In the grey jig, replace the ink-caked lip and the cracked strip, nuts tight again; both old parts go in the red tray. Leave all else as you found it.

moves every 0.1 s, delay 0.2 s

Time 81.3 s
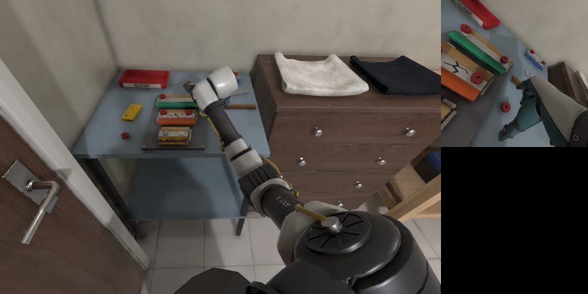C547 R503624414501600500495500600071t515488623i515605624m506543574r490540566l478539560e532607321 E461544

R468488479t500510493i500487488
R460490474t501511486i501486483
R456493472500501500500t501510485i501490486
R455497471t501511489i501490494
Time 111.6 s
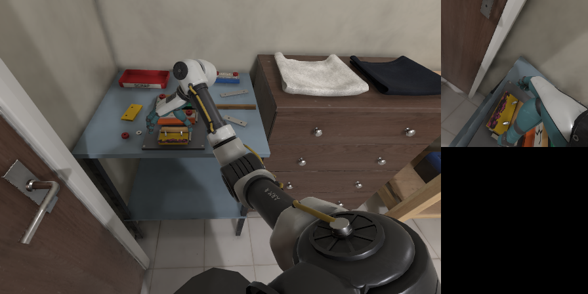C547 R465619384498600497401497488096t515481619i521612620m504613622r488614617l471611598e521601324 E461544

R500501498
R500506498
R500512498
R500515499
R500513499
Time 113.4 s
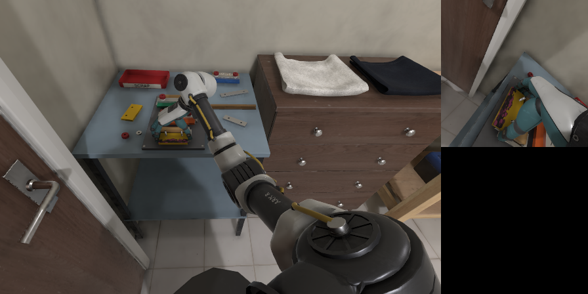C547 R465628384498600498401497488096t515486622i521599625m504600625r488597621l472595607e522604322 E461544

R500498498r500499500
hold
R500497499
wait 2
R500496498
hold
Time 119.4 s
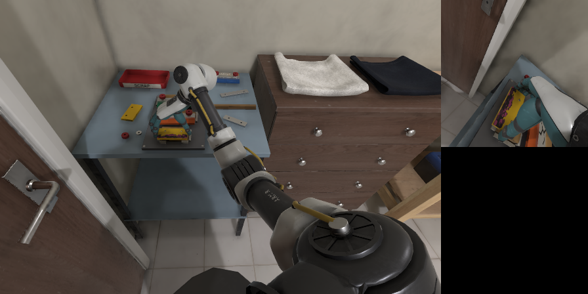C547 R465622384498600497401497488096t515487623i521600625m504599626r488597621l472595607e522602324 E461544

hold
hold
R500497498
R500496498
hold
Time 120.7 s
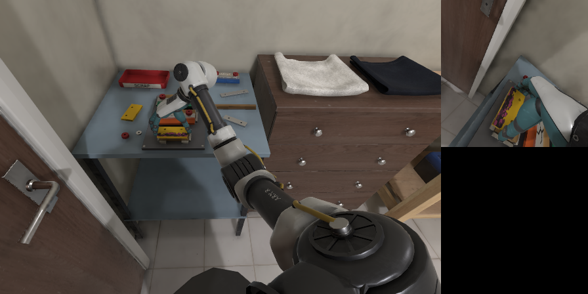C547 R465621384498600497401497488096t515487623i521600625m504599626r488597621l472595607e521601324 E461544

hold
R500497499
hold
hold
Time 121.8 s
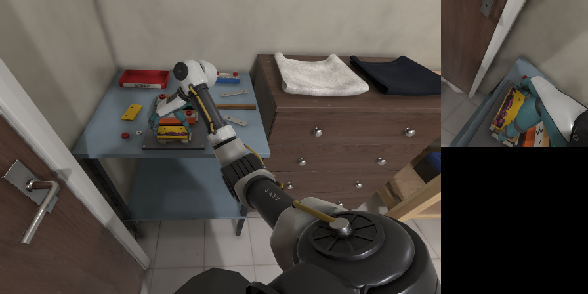C547 R466620384498600497401497488096t515487623i521600625m504599626r488597621l472595607e521601324 E461544

R509485503500502500500t500507502i499498501r501497501
R520485508500504500500
R530486514500507500500
R540489519500509500500r500498500
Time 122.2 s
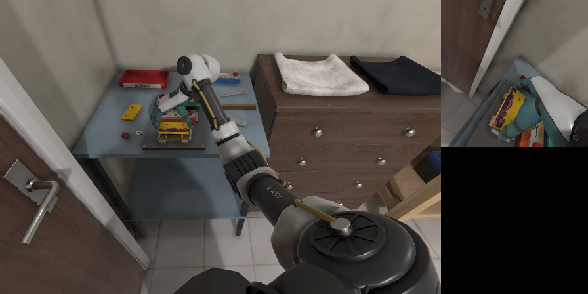C547 R468615385498600497401497490096t515487623i520600625m504599626r488597622l472595607e523600326 E461544

R545492521500509500500
R547493521500510500500
R546494522500510500500
R546497522500510500500
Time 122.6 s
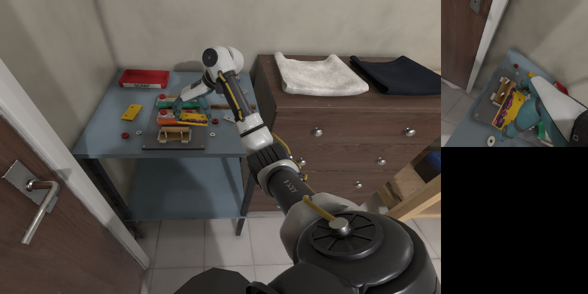C547 R486612394497600497400497503096t515487623i520600625m504600626r488598622l472595607e536596330 E461544

R546500521501510500500
R547502522501510500500
R546503521500510500500
R543503520500509499500
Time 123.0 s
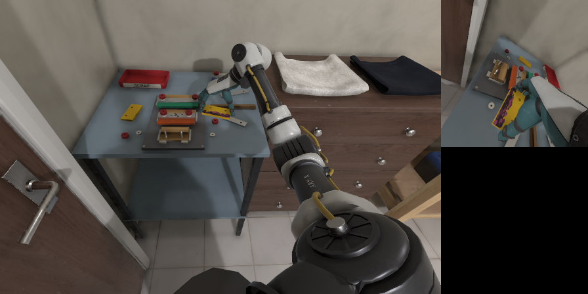C547 R506612404497600498402497518096t515487623i520600625m504600626r488598621l472595607e552591331 E461544

R538502517501508499500
R528501512501506500500
R518500507500504500500
R507498502
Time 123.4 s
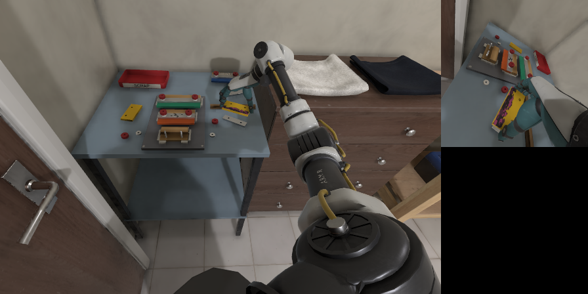C547 R523614413497600499405497531096t515487623i520600625m504600626r488598621l472595607e559585332 E461544

hold
R500498498
Rt499506501i501497500m499499499
R500498498
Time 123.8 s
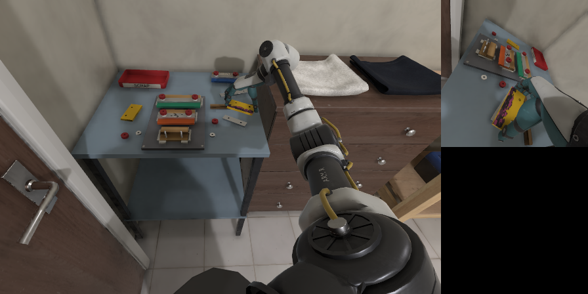C547 R526614414497600498406497533096t515487623i520600625m504600626r488598621l472595607e560584333 E461544

hold
hold
hold
hold
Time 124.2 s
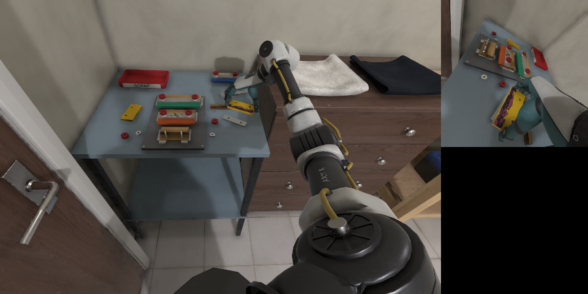C547 R526614414497600498406497533096t515488622i521600625m503600625r488598621l472595607e560584333 E461544

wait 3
B502498503
B508494510
R499498499 B516488521
B524481533
B532475543
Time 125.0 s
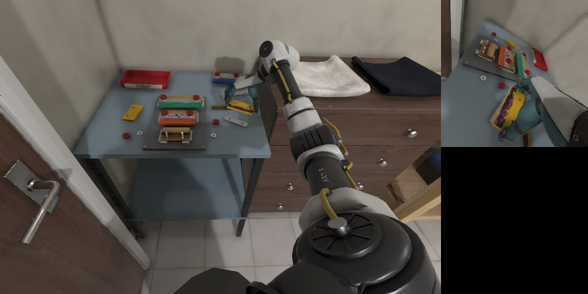C547 R526614415497600499406497533096t515488622i521600625m503600625r488598621l472595607e560584334 E461544

Rt499506502i500497501m501499500 B538471551
B543468557
B546466561
B548464564
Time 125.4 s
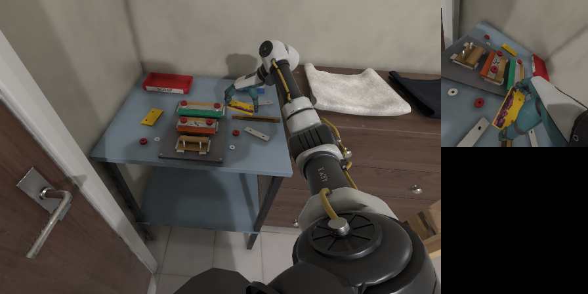C547 R526614415496600498406497533096t515487622i521600625m503600625r488598621l472595607e559584334 E461544

R499498498 B548464565
B547466562
B544468558
B538472551
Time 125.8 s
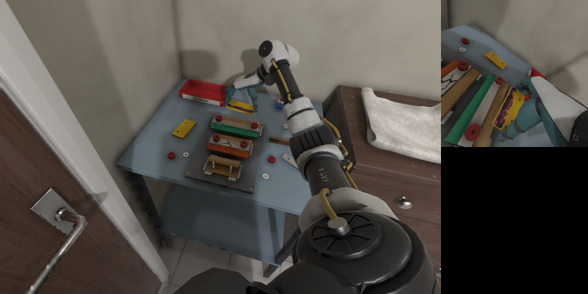C547 R526614414497600498406497533096t515487623i521600625m504600625r488598621l472595607e560584332 E461544

B532476543
B525481534
B517487523
B509493512
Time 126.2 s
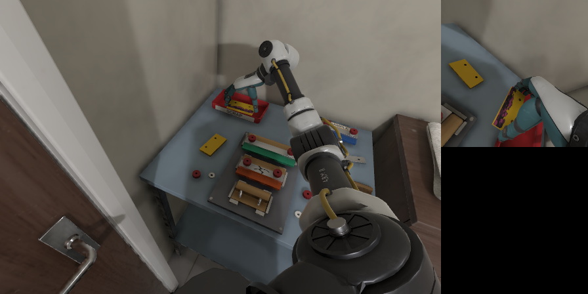C547 R526614413497600498406498533096t515487623i521600625m504600625r488598621l472595607e561584331 E461544

hold
hold
hold
Rt501506502i499497501
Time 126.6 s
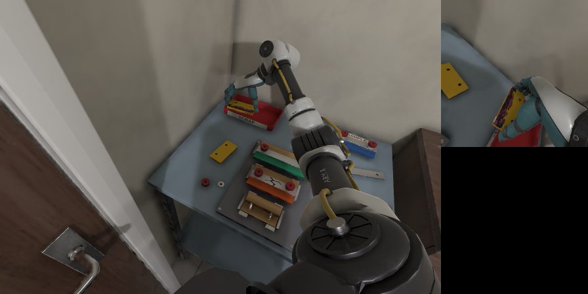C547 R526614413497600498406498533096t515487623i521600625m504600625r488598621l472595607e562584331 E461544

hold
hold
hold
hold
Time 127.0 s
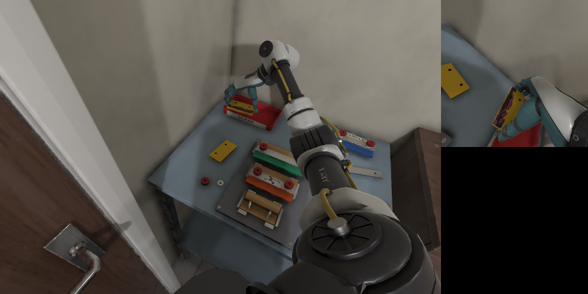C547 R526614415497600498406497533096t516487623i520600625m504600625r488598621l472595607e560584333 E461544

R501497498t498506502
R505497500500501500500
R512497503500502500500
R523497507500504500500
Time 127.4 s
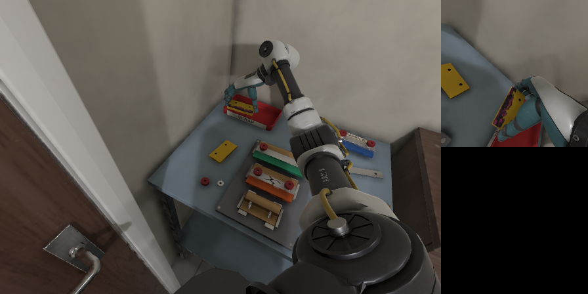C547 R526614414497600498406497533096t516487623i520600625m504600625r488598621l472595607e560584333 E461544

R531497509500506500500
R532500509501507500500
R528504508501506500500
R517505505
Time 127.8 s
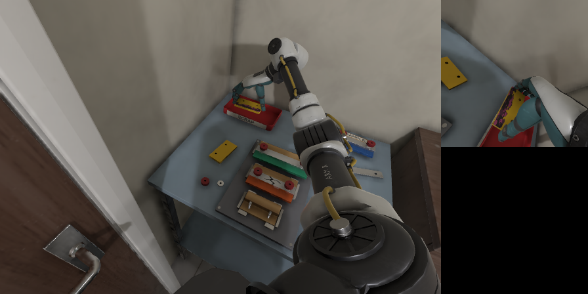C547 R535614418496600498408497538096t515487623i520600625m504600625r488598621l472595607e562580334 E461544

R509503502500502499500
R502501499
hold
R500498497
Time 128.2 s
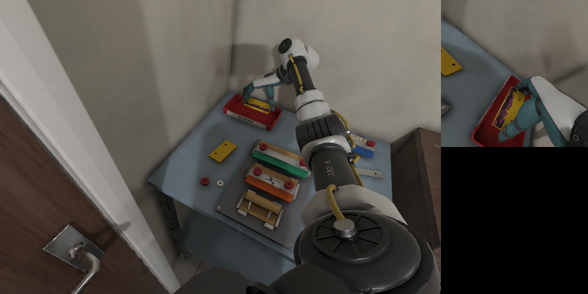C547 R544616421496600499410497544096t515487623i520600625m504600625r488598621l472595607e562577335 E461544

hold
hold
hold
R498502496
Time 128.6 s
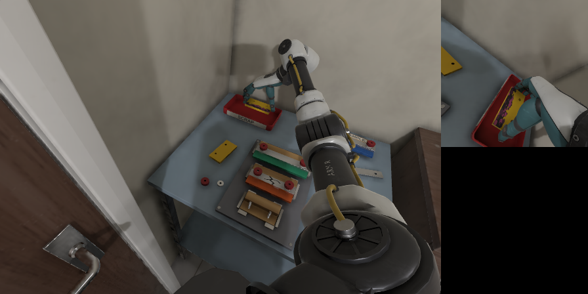C547 R544617421497600499410498544096t515487623i520600625m504600625r488598621l472595607e562577335 E461544

R497508496
R496516495
R496521495
R497521496
R499518497
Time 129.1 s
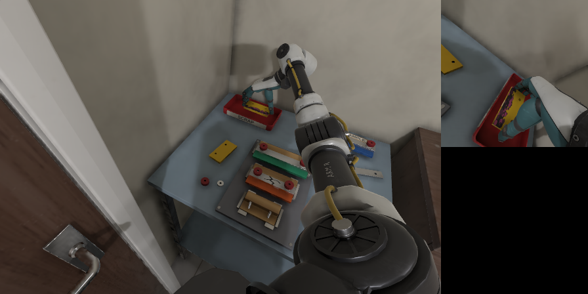C547 R543621421497600499410498544096t515487623i520600625m504600625r488598621l472595607e562580334 E461544

R500513498
R500510498t500504501i501498500r500498500
R499505497t500501500i500499500r500499500
R499502497t500499500i500501500m500501500r500501500l500501500
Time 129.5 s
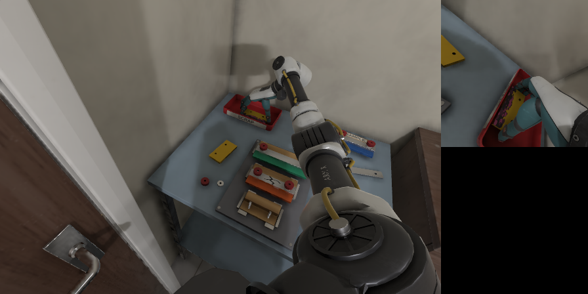C547 R543630420497600498410498544096t515487623i520600625m504600625r488598621l472595607e561582333 E461544

R499499498t500497498i499503500m500504500r500504500l500503499
R498499498t500495497i500505499m500506500r500505500l500505498
R498499498500500500500t500492495i500510495m500515496r500514497l500510494
Rt500496498i501507496m500514496l501510494
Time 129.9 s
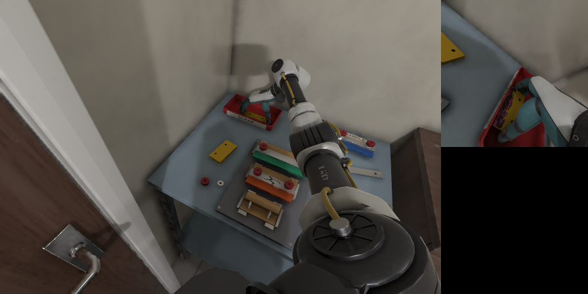C547 R542632421497600499410497544096t515485622i520602625m504601625r488599621l472597606e560582334 E461544

Rt500501501i501506497l500507495
Rt500502501i501504497m500501500l499505497
Rm500497501l499504497
Ri500504497l499504497
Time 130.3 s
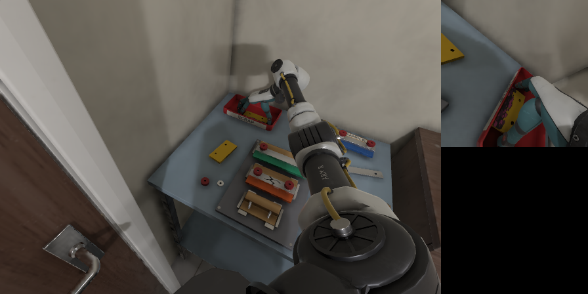C547 R542632421497600499410497544096t515480619i521607623m504616621r488613619l473606601e559582334 E461544

R500497497i500504497
Ri500504497m500499500l499504497
Ri500504497
Ri500504497
Ri500504497
Ri500504497
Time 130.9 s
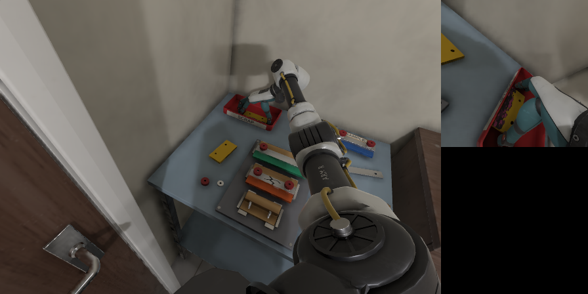C547 R542632421497600499410498544096t515482619i521607623m504612622r488613618l472609599e559582334 E461544

R500495497i500505497
R500491496
R500483497
R499474497i501504497
R499467497i501504497
R500467497
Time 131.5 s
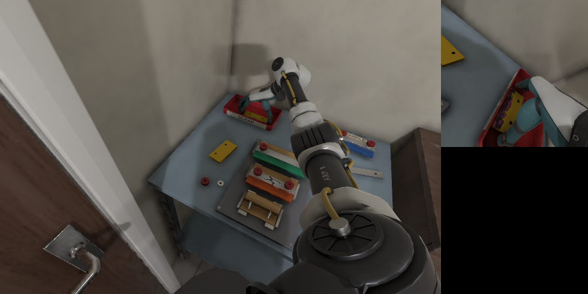C547 R542629420497600499410498544096t515481619i520608623m504612622r488613618l472609599e561582333 E461544

R500471498i500504497
R499479498i500504497
R499488498i500504497
R500494497i500504497
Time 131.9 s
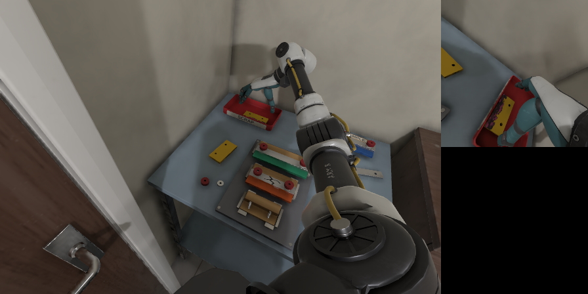C547 R542617421497600499410498544096t515481619i521608623m504612622r488613618l472609599e563579334 E461544

Ri500504497
hold
hold
hold
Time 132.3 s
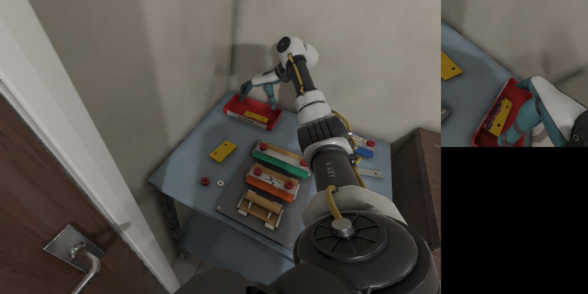C547 R542614420497600499410498544096t515481619i521608623m504612622r488613618l472609599e563578334 E461544

hold
hold
R499499498
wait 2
R500497498
hold
R500498498
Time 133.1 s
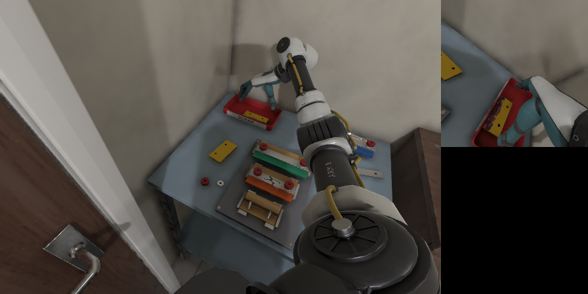C547 R542614420497600499410498544096t515481619i521608623m504612622r488613618l472610599e563578334 E461544

R499500498l500501499
Re496493501
Re495488499
R500497497l499503498e494484499
